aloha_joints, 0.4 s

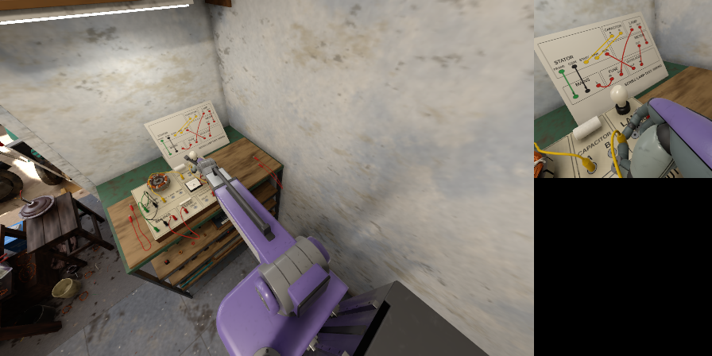R joints 6 80 80 8 -29 59, 779 -22 961, 49 55 -67, 64 -75 -15, 0, tips 17 38 104, 19 58 104, 7 33 70, -8 29 64, -17 31 56. Torso joints 697. Base. Head -42 50. Camera 14 119 1673, 48 -43 -76, -67 -74 0
[0.100, 1.401, 0.080, 0.136, -0.515, 1.022, 0.00, 0.017, 0.038, 0.104, 0.019, 0.058, 0.104, 0.007, 0.033, 0.070, -0.008, 0.029, 0.064, -0.017, 0.031, 0.056, 0.697, 0.000, 0.000, 0.000, -0.734, 0.866]

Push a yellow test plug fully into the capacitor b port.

[0.098, 1.394, 0.081, 0.123, -0.513, 1.042, 0.00, 0.018, 0.044, 0.101, 0.020, 0.052, 0.100, 0.007, 0.033, 0.070, -0.009, 0.029, 0.063, -0.017, 0.031, 0.057, 0.697, 0.000, 0.000, 0.000, -0.734, 0.866]
